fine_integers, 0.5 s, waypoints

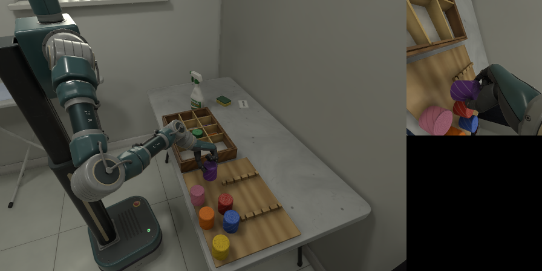R 399 -364 149, 5 -47 -88, 100 9 1, 28, tips 15 17 125, 15 76 126, 6 43 73, -10 41 64, -22 39 58. Base. Camera 47 -879 815, 41 66 -63, 85 -53 0
39946,-36395,14853,18514,20132,-4582,2787,1490,1664,12472,1513,7567,12576,623,4335,7264,-1011,4053,6435,-2163,3936,5846,0,0,0

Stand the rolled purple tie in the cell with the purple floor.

43059,-31353,16992,17763,20709,-4376,2479,1461,1949,12455,1527,7453,12549,624,4343,7243,-1010,4053,6535,-2107,3935,5765,2,9,0
